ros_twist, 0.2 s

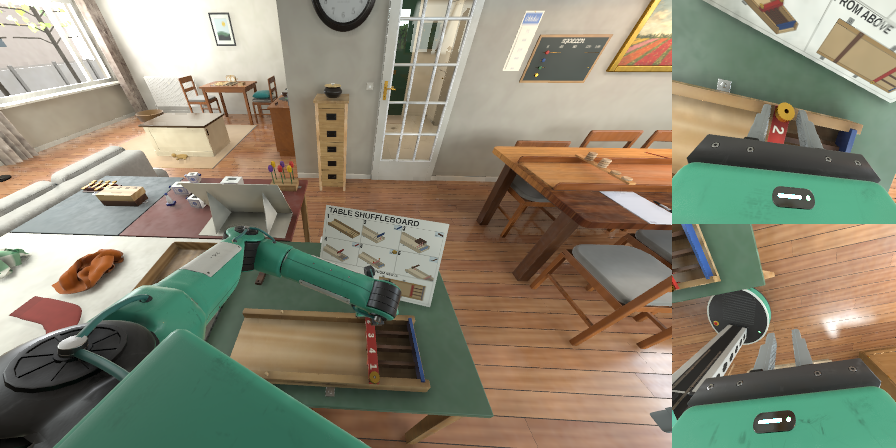R 385 -358 339, 0 1 -100, 40 -92 -1, 24. L 500 93 74, 32 16 -93, 45 -89 0, 39. Base. Head 26 40. Camera 132 35 739, 69 33 -65, 43 -90 0

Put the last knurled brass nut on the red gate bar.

right_twist: {linear: {x: -0.004, y: 0.001, z: 0.002}, angular: {x: 0.00, y: 0.00, z: 0.00}}
right_gripper: {position: 0.024}
left_twist: {linear: {x: -0.003, y: 0.007, z: -0.001}, angular: {x: -0.13, y: 0.21, z: 0.49}}
left_gripper: {position: 0.039}
cmd_vel: {linear: {x: 0.000, y: 0.000}, angular: {z: 0.00}}
head: {pan: 0.00, tilt: 0.00}
